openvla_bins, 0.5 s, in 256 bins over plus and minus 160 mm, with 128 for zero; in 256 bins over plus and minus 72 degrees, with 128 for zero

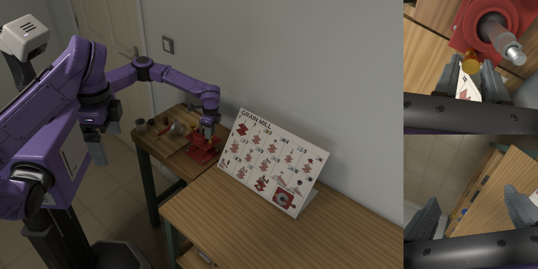R -214 21 714, 1 75 66, 7 -66 75, 94. L 37 -4 1410, 1 75 66, 41 -60 68, 33. Base. Camera 1085, -1 -75 -66

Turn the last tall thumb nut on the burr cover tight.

128 128 128 128 128 128 255 128 127 128 128 104 106 89 128 128 128
